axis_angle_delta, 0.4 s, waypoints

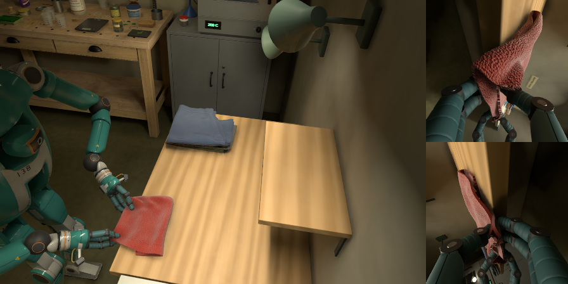R 442 -93 807, 78 49 -39, -44 0 -90, 2, tips 0 -10 144, 12 9 145, -12 11 145. L 444 32 807, 79 -48 -39, 44 -1 90, 7, tips 0 12 145, 12 -13 146, -12 -13 147. Base. Camera 865 -614 1783, -13 74 -66, 98 20 3

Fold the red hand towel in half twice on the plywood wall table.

right position: 0.0 0.0 0.0; rotation: 0.83 0.46 -0.31 0.1; gripper: 0.0; thumb: 0.0 2.5 -1.5; index: 0.0 -1.9 -1.0; middle: 0.0 -2.0 -1.0
left position: 0.1 0.9 0.0; gripper: 0.6; thumb: 0.0 -0.1 0.0; index: 0.0 0.0 0.0; middle: 0.0 0.1 -0.1
